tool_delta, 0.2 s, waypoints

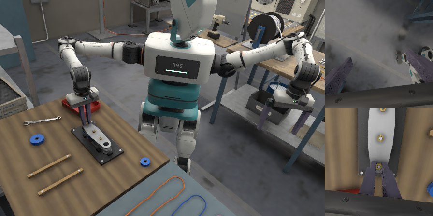R -287 772 850, 0 100 0, -77 0 -64, 14. L 517 604 704, 0 100 0, -99 0 11, 128. Base. Camera 845, 6 61 79, 100 -9 0

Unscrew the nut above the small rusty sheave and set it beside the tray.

R500500500500500397486 L501500499 B500500500
